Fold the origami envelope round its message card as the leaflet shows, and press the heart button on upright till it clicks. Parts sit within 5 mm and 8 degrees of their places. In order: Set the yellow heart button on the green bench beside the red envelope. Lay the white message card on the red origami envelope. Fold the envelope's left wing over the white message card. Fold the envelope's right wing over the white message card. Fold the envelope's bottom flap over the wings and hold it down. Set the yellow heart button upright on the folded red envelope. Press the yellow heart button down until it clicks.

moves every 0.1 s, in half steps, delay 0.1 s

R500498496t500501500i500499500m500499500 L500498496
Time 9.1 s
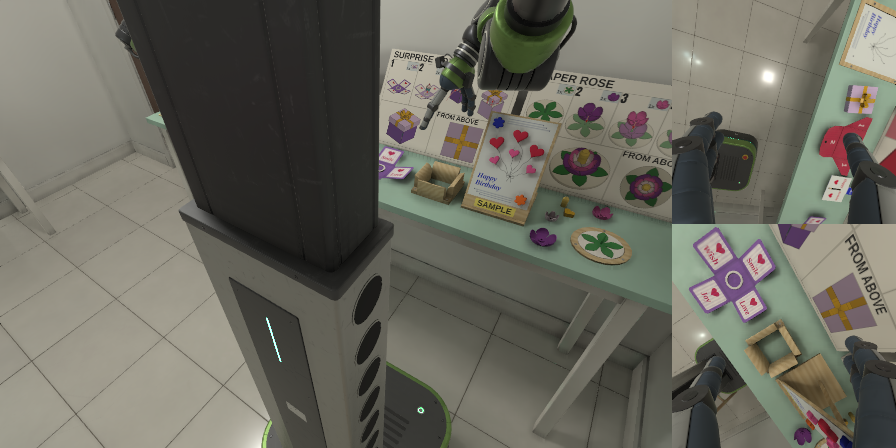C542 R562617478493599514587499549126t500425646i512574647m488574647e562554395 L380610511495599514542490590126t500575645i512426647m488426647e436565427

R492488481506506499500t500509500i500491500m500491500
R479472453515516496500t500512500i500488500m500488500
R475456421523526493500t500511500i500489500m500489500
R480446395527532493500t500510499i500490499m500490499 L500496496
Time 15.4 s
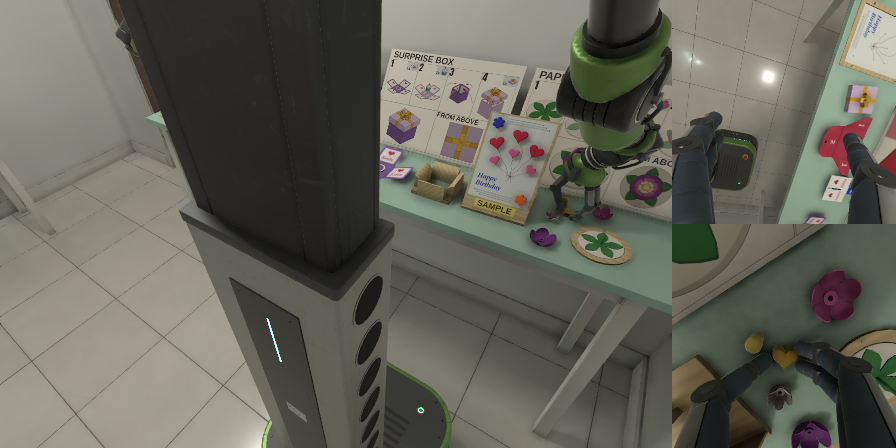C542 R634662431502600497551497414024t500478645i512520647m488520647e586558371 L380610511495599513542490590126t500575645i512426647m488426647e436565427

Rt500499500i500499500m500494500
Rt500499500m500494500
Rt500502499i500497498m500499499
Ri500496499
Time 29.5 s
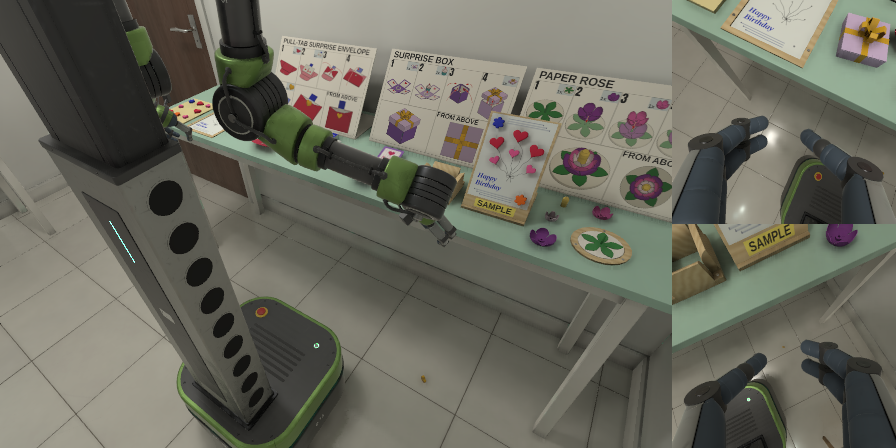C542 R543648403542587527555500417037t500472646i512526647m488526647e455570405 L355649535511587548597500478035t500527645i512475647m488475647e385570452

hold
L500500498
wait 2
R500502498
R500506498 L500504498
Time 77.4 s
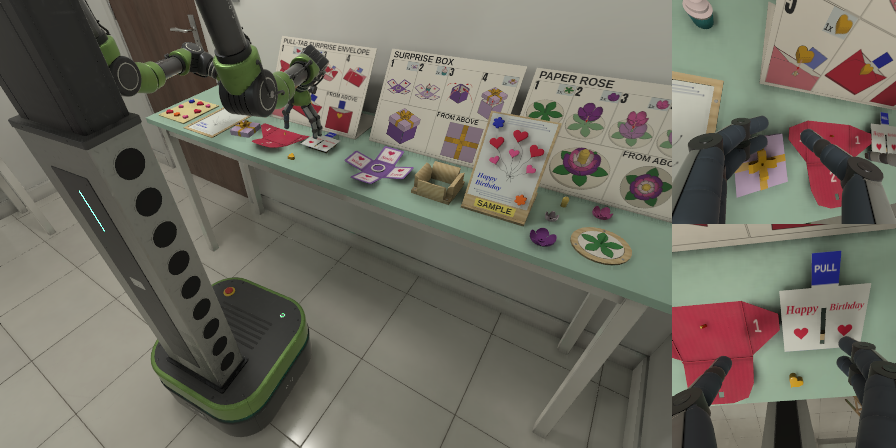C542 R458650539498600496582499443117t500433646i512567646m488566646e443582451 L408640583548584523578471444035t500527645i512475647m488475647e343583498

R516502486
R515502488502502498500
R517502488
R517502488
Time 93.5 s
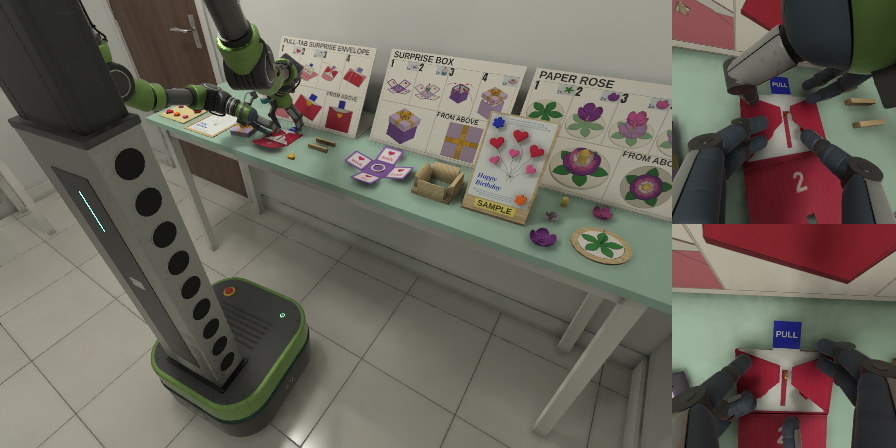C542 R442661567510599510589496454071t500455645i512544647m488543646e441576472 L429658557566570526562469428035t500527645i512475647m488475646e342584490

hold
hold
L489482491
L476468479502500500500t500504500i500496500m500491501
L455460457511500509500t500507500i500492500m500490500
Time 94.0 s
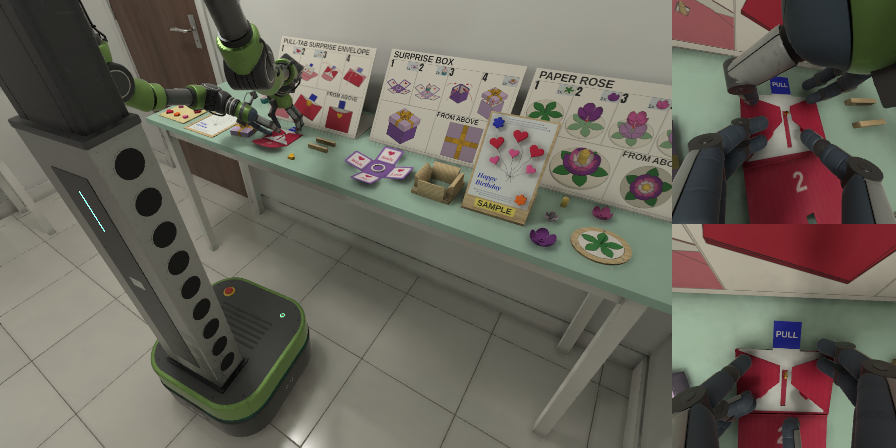C542 R442661567509599510589496454071t500455645i512544647m488543646e441576472 L429657557566571526562469428036t500527645i512475647m488473647e341584490

L439468435522500519500t500507500m500495500
L427476417530500523500m500499499
L425484415529500525500
L436500426529502525500
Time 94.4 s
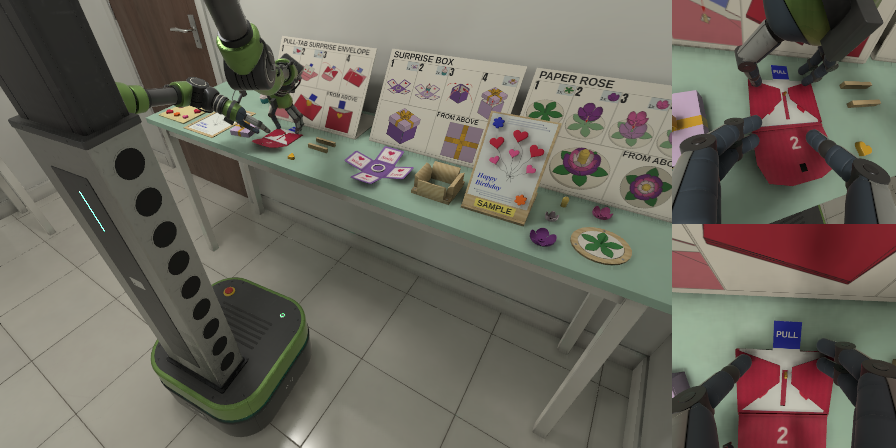C542 R442661567509599510589497454071t500455645i512544647m488543646e441576472 L421652550561573531564479426049t500533645i512468647m488466647e332583474

Rt500501501 L450520444528502523500
L473540469526502521500
L493550491524500519500
Rt500501500 L512538515517500514500
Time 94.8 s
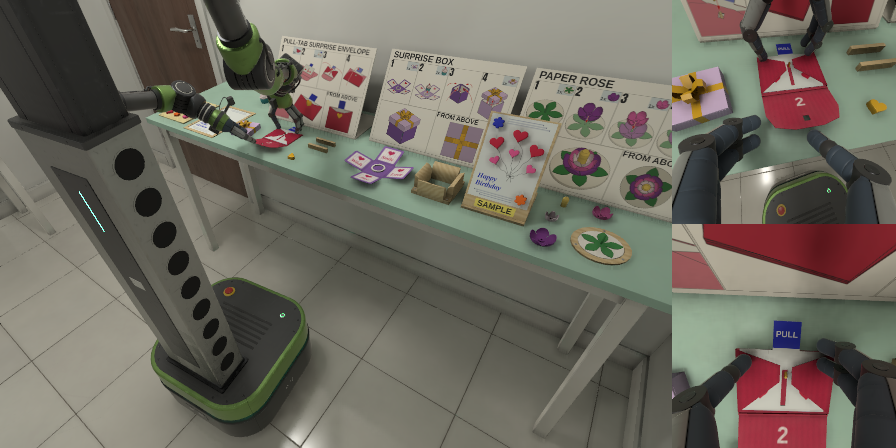C542 R442661567510599511588496454071t500455646i512544647m488543646e441576472 L410653538551574544564502423050t500534645i512467647m488467646e321579463

L525518531
L524488533
L519468524
L516452522
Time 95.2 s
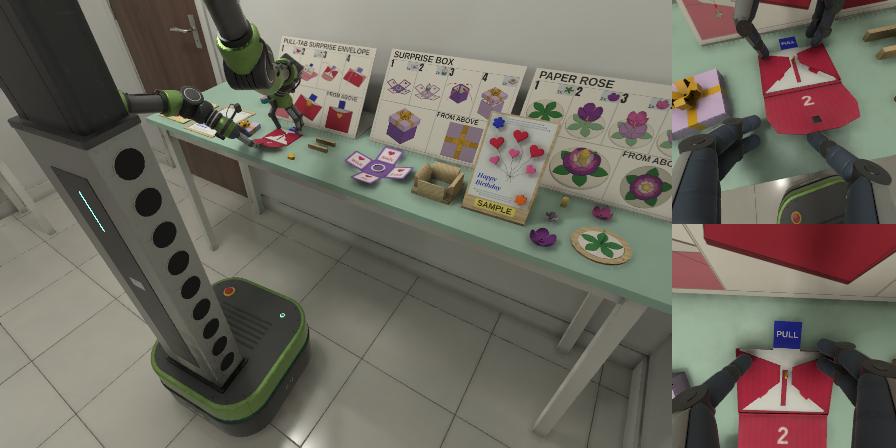C542 R442661567509599510589497454071t500456646i512544647m488543646e441576472 L412659542545573551564513424050t500534645i512467647m488467646e323581468

L519448528
L526450541502500500500
L530460552504500502500
L532474556508500505500
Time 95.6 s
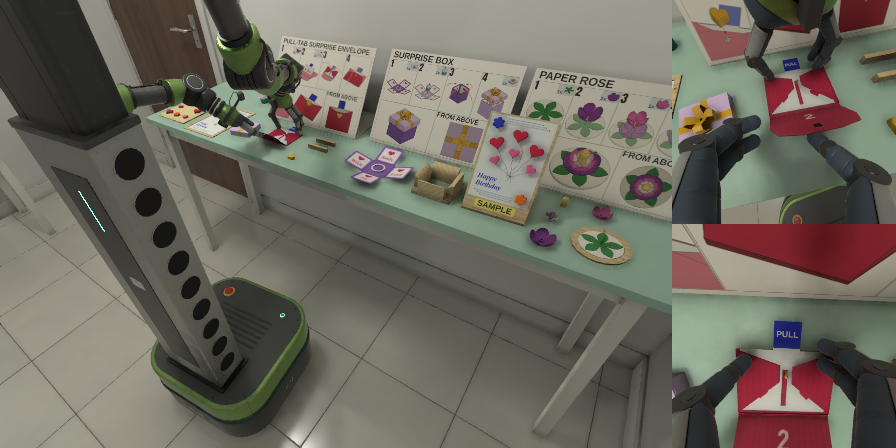C542 R442661567509599511588497454071t500456646i512544647m488543646e441576472 L415651546545573551564513424050t500534645i512467647m488467646e325582470

L530486560511498507500
L526504559513498508500
L520518555513498508500
L513532546513498510500
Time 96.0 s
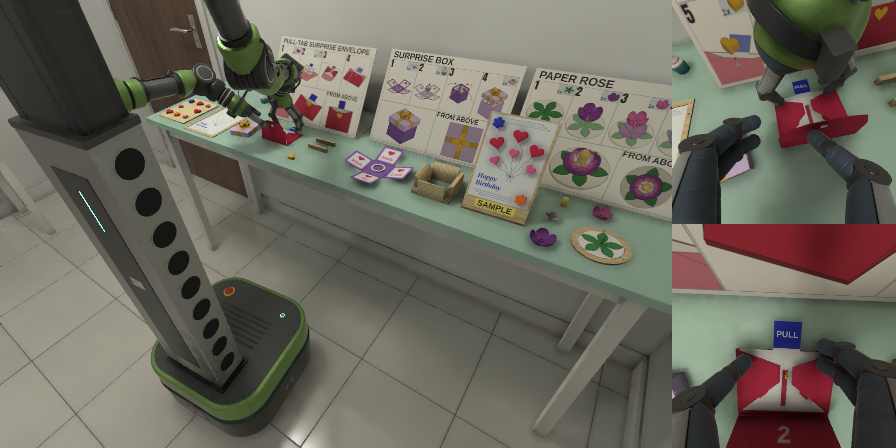C542 R442661567509599511589497454071t500456646i512544647m488543646e441576472 L421647557542572555564520425050t500534645i512467647m488467646e331583476

R500500498t500504500i500496500m500496500 L506538535515498510500
R506482505t500512500i500488500m500488500 L500542520515498510500
R511462507500502498500i500488500m500488500 L493540507513498508500
R512446485506512501500t500512500i500488500m500488500 L490528499
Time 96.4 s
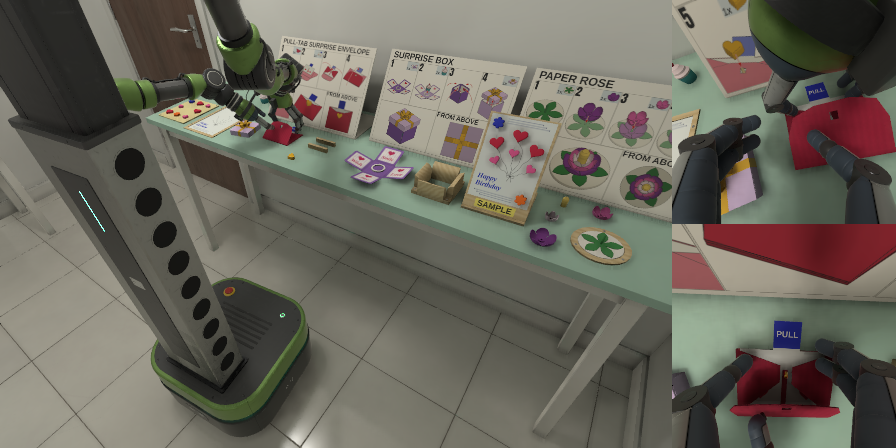C542 R442660567510599510589496454064t500459646i512540647m488540647e441576472 L422654565538569562563530428050t500534645i512467647m488467646e335584481

R510444449510524501500t500502500i500498500m500498500 L491516493
R508452412512532503500t500505499i500496499m500496499 L495508491
R510458392509536505500t500501500i500499500m500499500 L497506494
R511472385505536507500t500505499i500496499m500497499 L500506496
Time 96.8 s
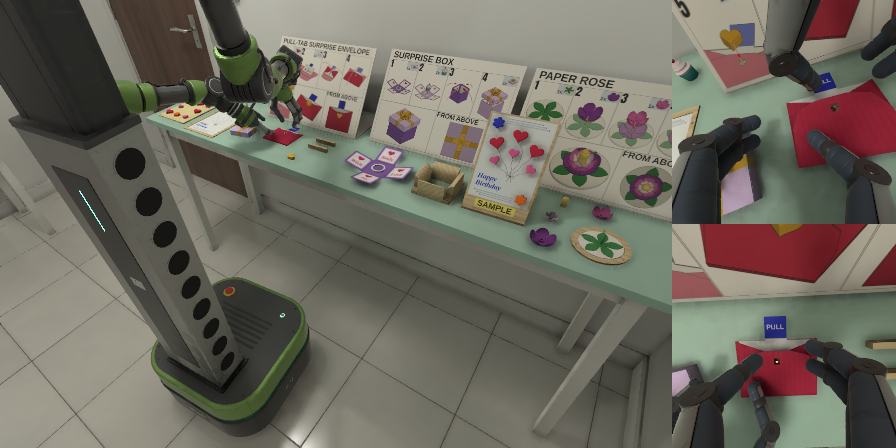C542 R444651562510599514583499444046t500468646i512531647m488531646e440581460 L421658565536568564563533430050t500534645i512467647m488467646e335584481

R511484383499536508500t500503500i500497500m500498500
R511498383497536508500t500502500i500499500m500499500 L500502500
R511510385495536509500t500503499i500497500m500497500
R510524390491536509500t500501500i500499500m500500501
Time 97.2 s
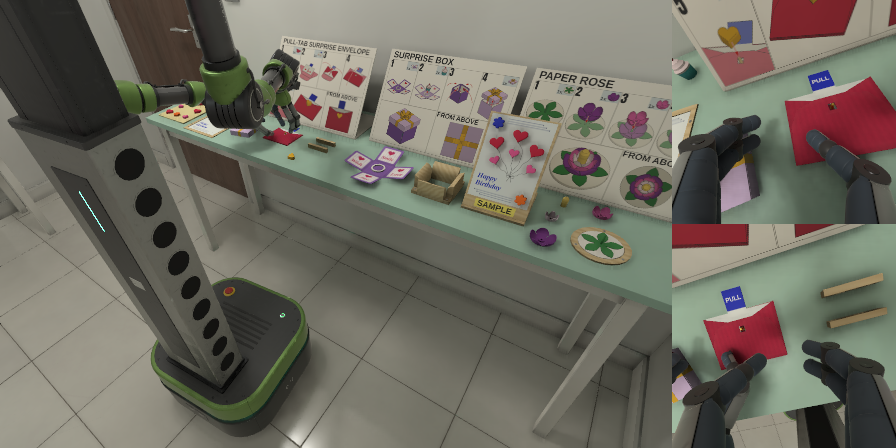C542 R446648541509599513569503427039t500472645i512528646m488528646e437584437 L421658564536568564563533430049t500533645i512467647m488467646e335584482

R509534400485536510500t500504500i500497500m500498500
R507538422481536510500t500500501i500499500m500500501
R504536446479534510500t500498500i500500501m500499500
R503524472483524506500t500497500i500501500 Lt500502501
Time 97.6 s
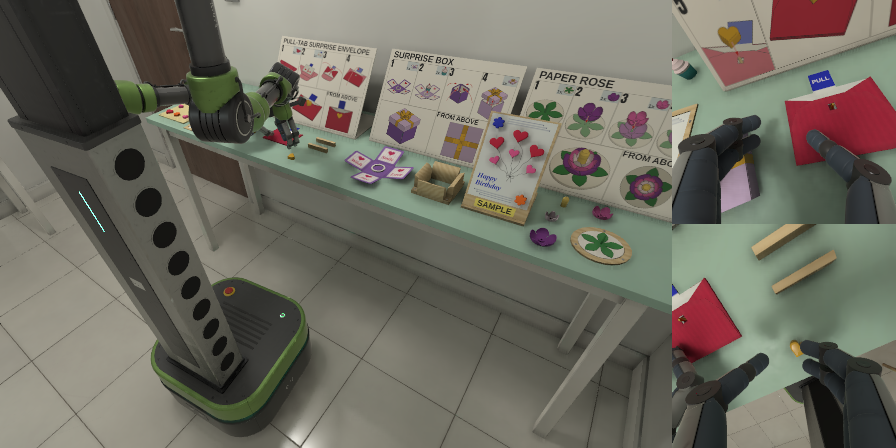C542 R447653523504600504551501414034t500475645i512526646m488527646e434584423 L421658564536568564563533430050t500533645i512467647m488467646e335584482

Rt500498500
hold
hold
hold
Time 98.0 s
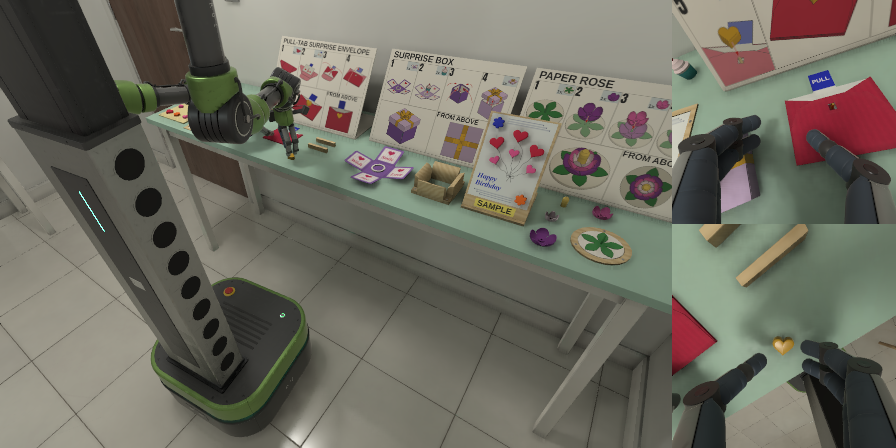C542 R447656520501600496542496409037t500472645i512526646m488527647e434584423 L421658564536568564563533429050t500534646i512467647m488467646e335584482

Lt500502500
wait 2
R502504500500476498500
R504508500502450498500
R504512502502428500500
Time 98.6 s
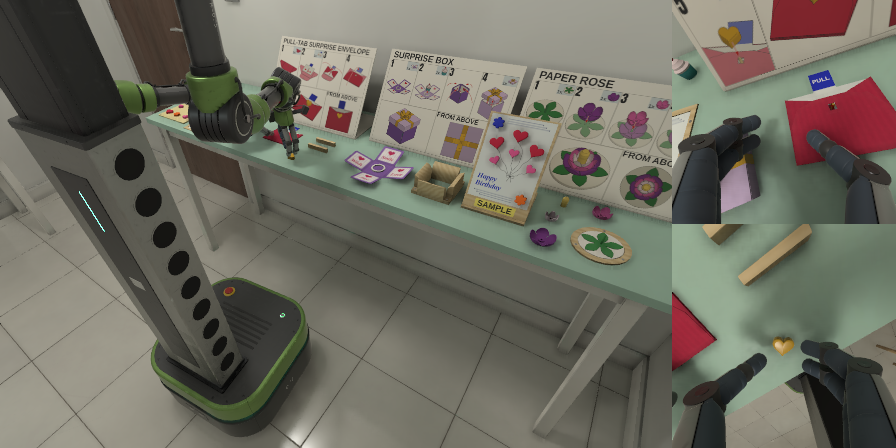C542 R448656520502600496548496412037t500472645i512526646m488527647e434584424 L421658564536568564563533430050t500534645i512467647m488467646e335584482

R502514500500418500500 Lt500503500
R500514500500422500500
R498516500500430500500
R498514500500452500500 Lt500503501
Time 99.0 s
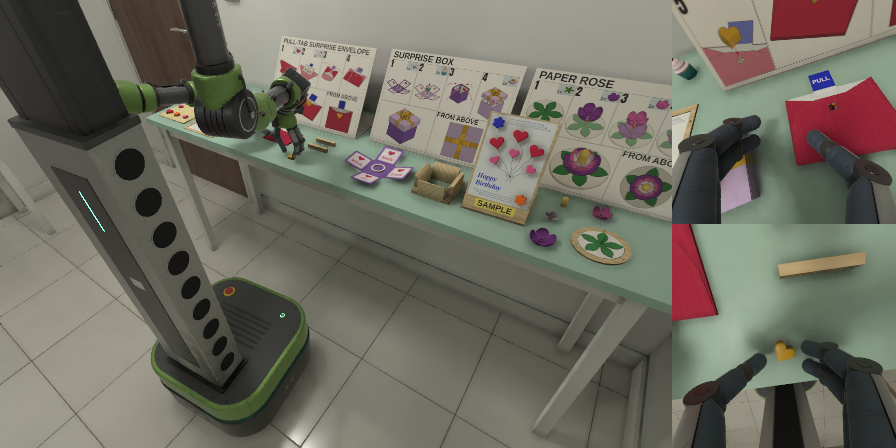C542 R448659520504600498582496443037t500472645i512526646m488527647e435584430 L421658564536568564563533430050t500534645i512467647m488467646e335584482

R498514498500470500500
R500512498
R500510498t500504500i500497500m500496500
Ri500496500m500495500
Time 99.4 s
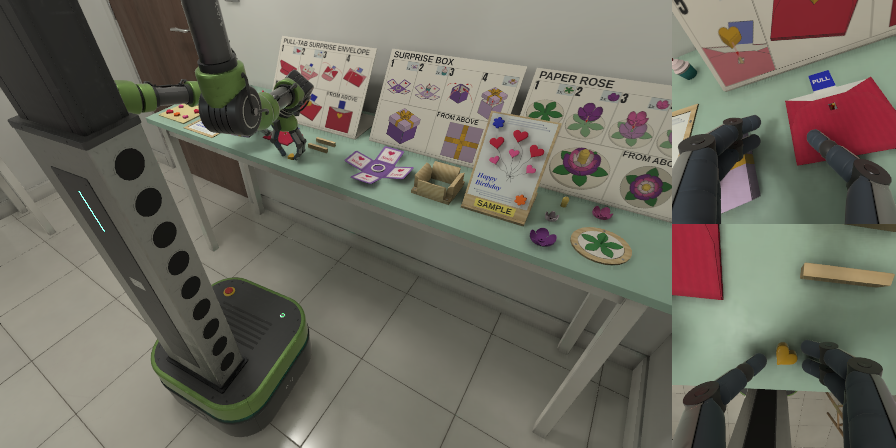C542 R448662520504600499591496459037t500472645i512526646m488527647e436584434 L421658564536568564563533430050t500534646i512467647m488467646e335584482

Rt500504500i500496500m500495500
Rt500504500i500496500m500495500
Rt500504500i500496500m500495500
Rt500504500i500496500m500495500
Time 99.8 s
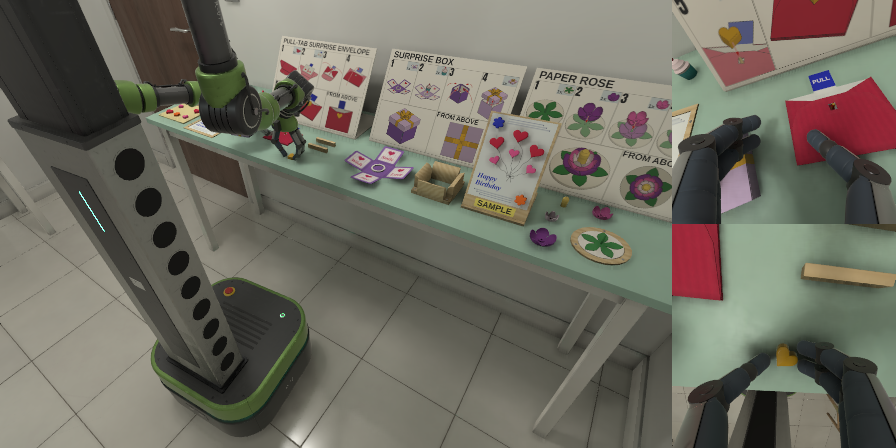C542 R448662520504600499591496459027t500477645i512522646m488521647e436584434 L421658564536568564563533430050t500534646i512467647m488467646e335584482

Rt500504500i500496500m500495500
Rt500504500i500496500m500495500
Rt500504500i500496500m500495500
Rt500499500i500496500m500499500
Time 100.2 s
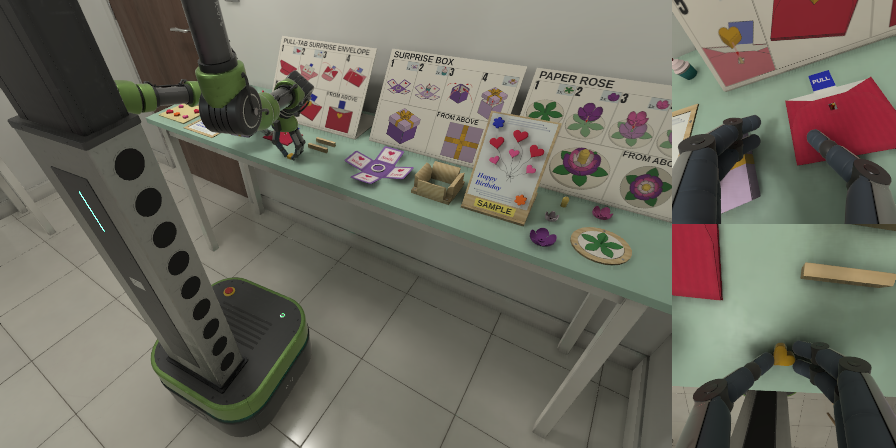C542 R448662520504600499591496459019t500481645i512517646m488516647e436584434 L421658564536568564563533430050t500534646i512467647m488467646e335584482

Ri500496500
Ri500496500m500500499
Ri500496500
Ri500496500
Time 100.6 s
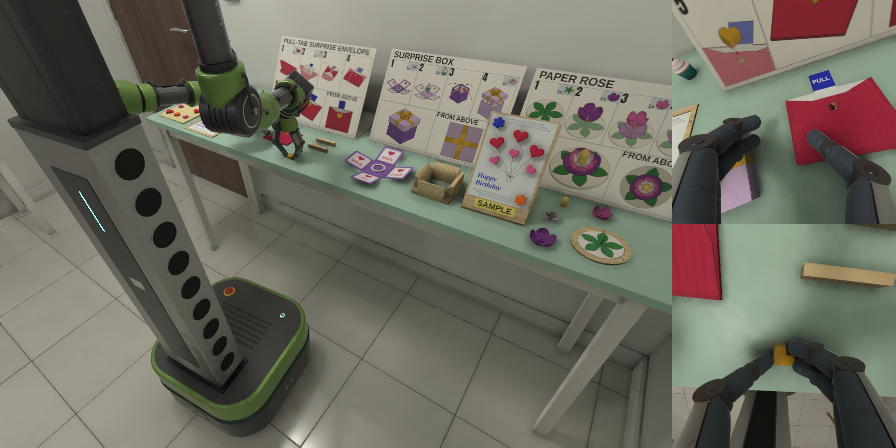C542 R448662520504600499591496459017t500480645i512513646m488516647e436584434 L421658564536568564563533430050t500534646i512467647m488467646e335584482

Ri500496500
Ri500496500
Ri500495500
Rt500501500i500499500
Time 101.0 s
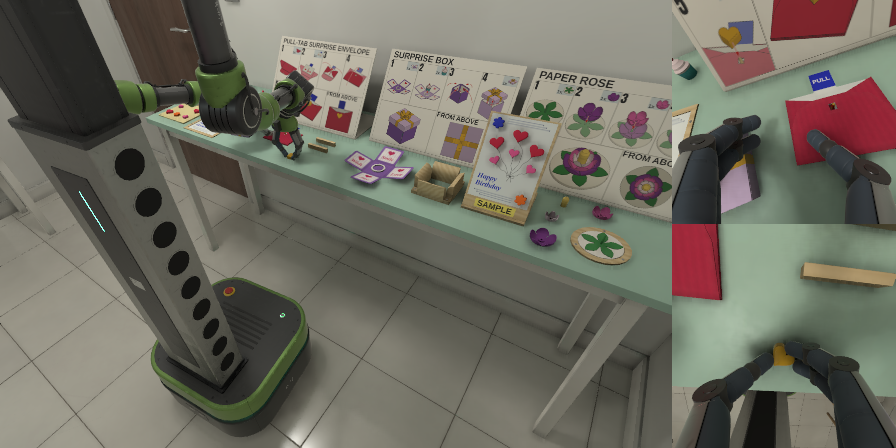C542 R448662520504600499591496459016t500480645i512509647m488516646e436584434 L421658564536568564563533430050t500534646i512467647m488467646e335584482

hold
Rt500501500i500501499 Lt500503500
Ri500500499m500499500
hold
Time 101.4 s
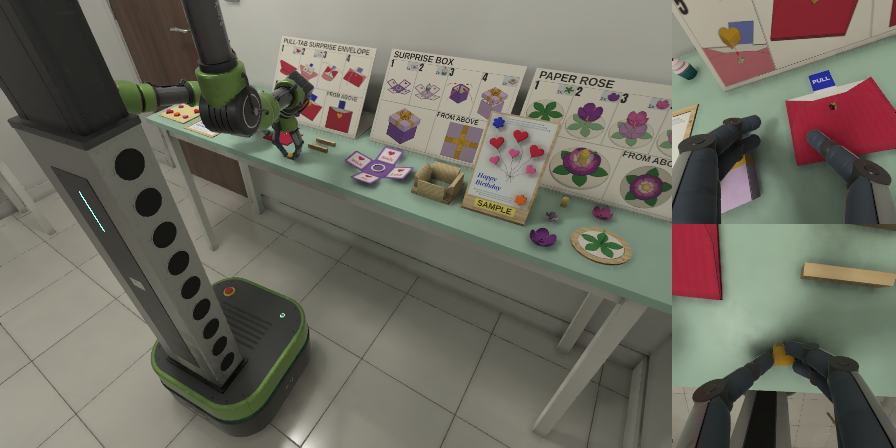C542 R448662520504600499591496459016t500480645i512510647m488516646e436584434 L421658564536568564563533430050t500534645i512467647m488467646e335584482

Ri500499500
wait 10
Lt500503501
hold
hold
Lt500502501
hold
hold
hold
R500494500
R500486504500498500500 Lt500503500
R505478527500486500500t500501500
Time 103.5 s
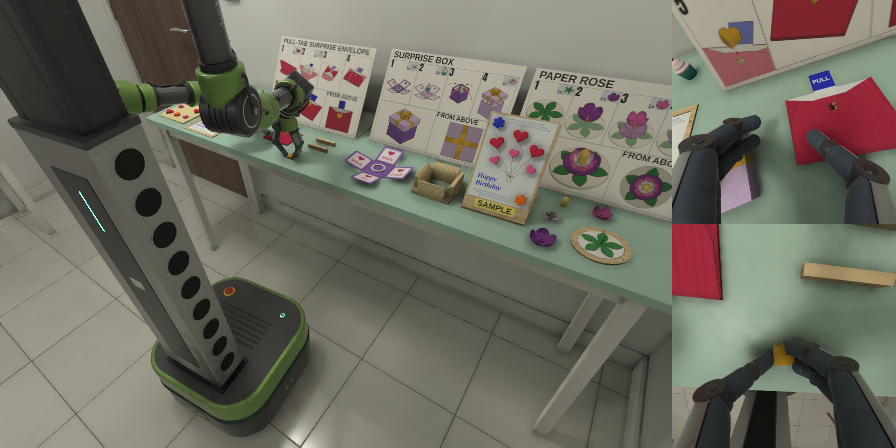C542 R448662520504600499591496459015t500480645i512510647m488516646e436584434 L421658564536568564563533430050t500534646i512467647m488467646e335584482

R508472555500472500500
R503474583500464500500
R495478598500460500500
R484484605500460500500m500499500
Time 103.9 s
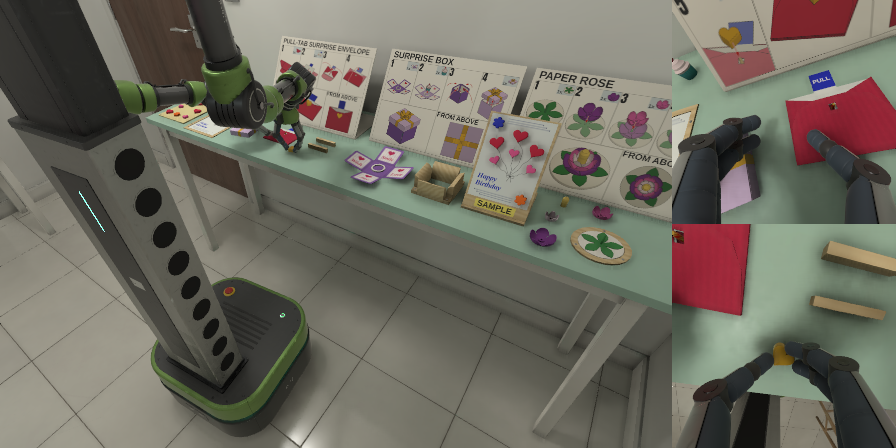C542 R449658528504600500596496471015t500480645i512510647m488516646e439584442 L421658564536568564563533430050t500534646i512467647m488467646e335584482

R476488606500460500500
R470492603500460500500
R467498599500460500500
R469502583500460500500
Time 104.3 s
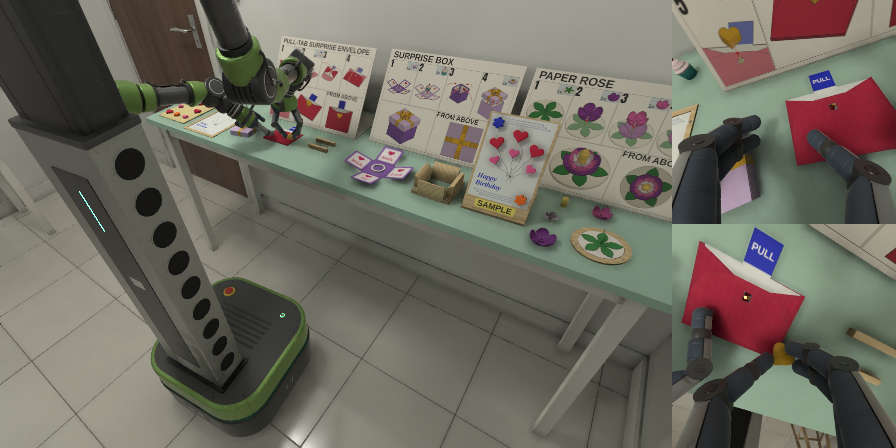C542 R446656547504600500600496495015t500480645i512510647m488516647e443579464 L421658564536568564563533430050t500534646i512467647m488467646e335584482

R473504563500460500500
R479506542502460500500
R485506528502462500500 Lt500502500
R490504515502472500500
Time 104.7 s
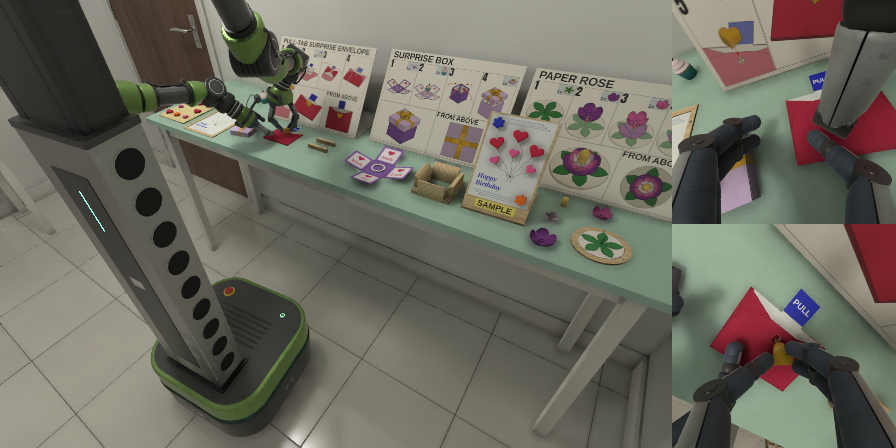C542 R441657560504600501598496520015t500480645i512510647m488516647e444570482 L421658564536568564563533430051t500534646i512467647m488467646e335584481

R495500506500486500500
hold
hold
Rt500502500
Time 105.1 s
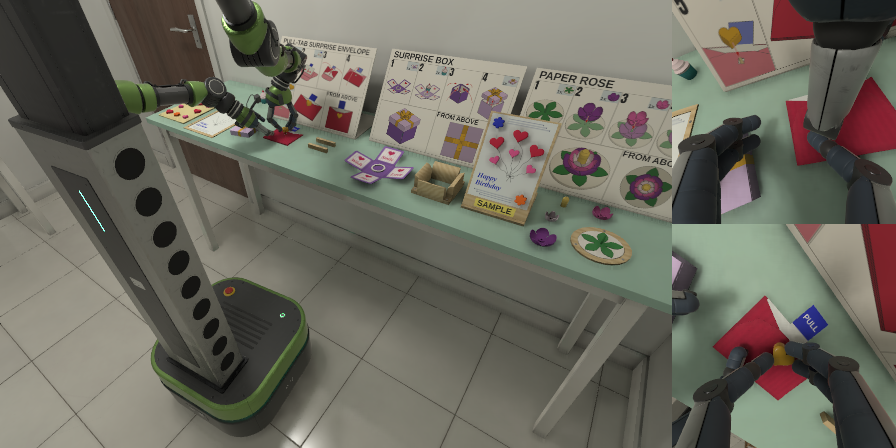C542 R440658562504600502595496531015t500480645i512510647m488516647e444567487 L421658564536568564563533430051t500534645i512467647m488467646e335584481

hold
Ri500498500
Ri500498499
Ri500497499m500498500
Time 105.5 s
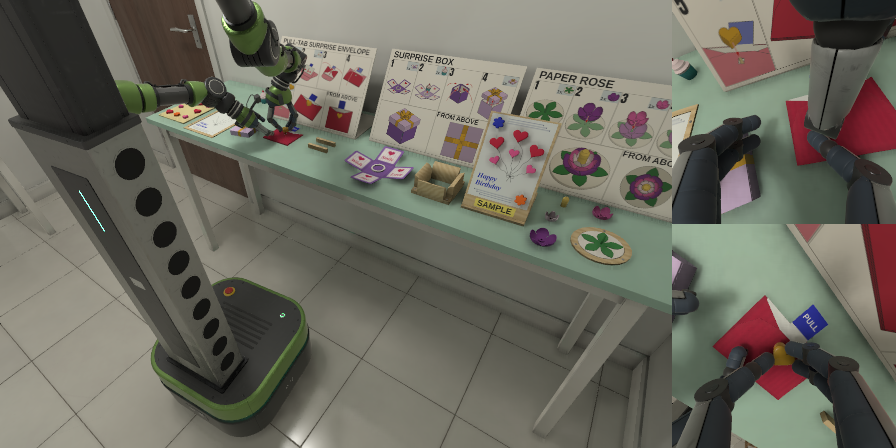C542 R440657562504600502595496531015t500481646i512510647m488516647e444567487 L421658564536568564563533430051t500534645i512467647m488467646e335584481

Rt500502499
hold
hold
R500502500498502500500
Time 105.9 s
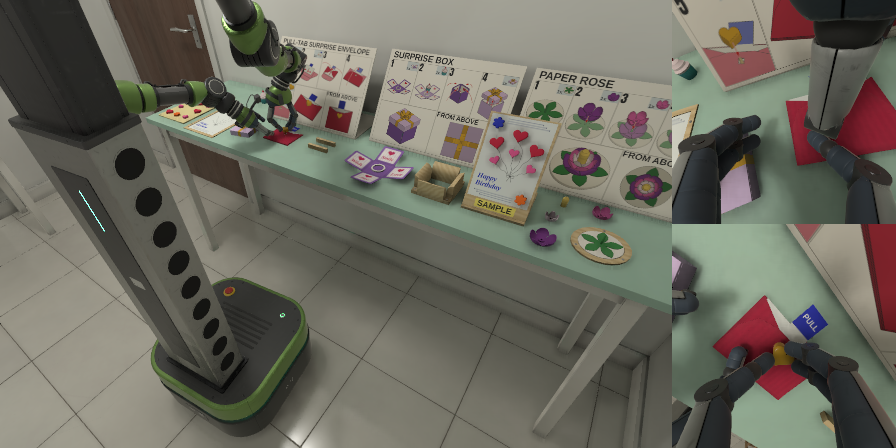C542 R440657562504600502595496531014t500481645i512509647m488515647e444567487 L421658564536568564563533430051t500534645i512467647m488467646e335584481

R500504500498502498500
R500506500498502498500 Lt500501501
R500506498
R500506498
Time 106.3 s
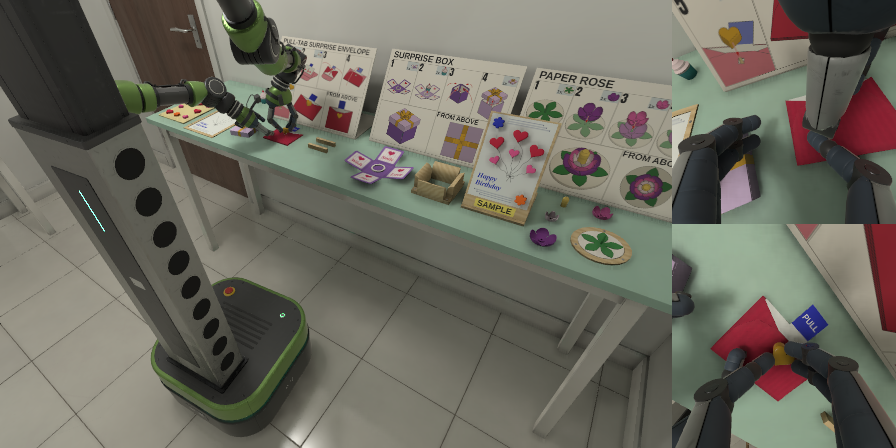C542 R440658562505600501595495530014t500481645i512509647m488515647e444566489 L421658564536568564563533430050t500534646i512467647m488467646e335584481

R500506498
R500506498
R500504498 Lt500502500
R500502498
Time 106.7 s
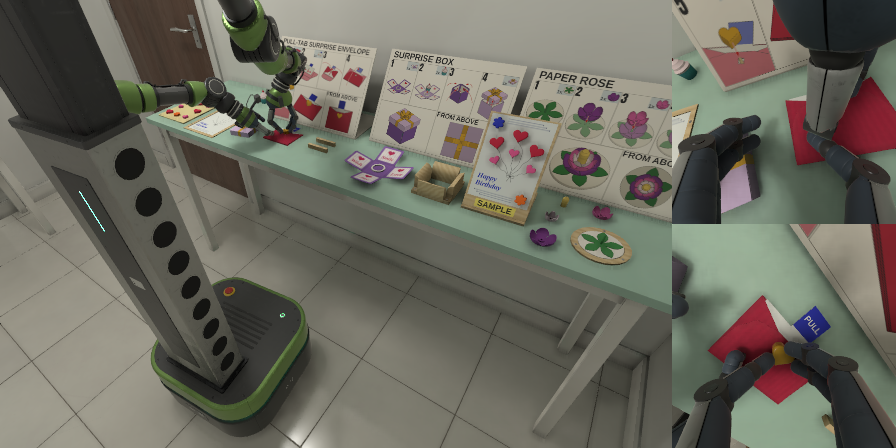C542 R440660562505600501595495530013t500481645i512509647m488514647e444565490 L421658564536568564563533430050t500534646i512467647m488467646e335584481

hold
hold
hold
hold
hold
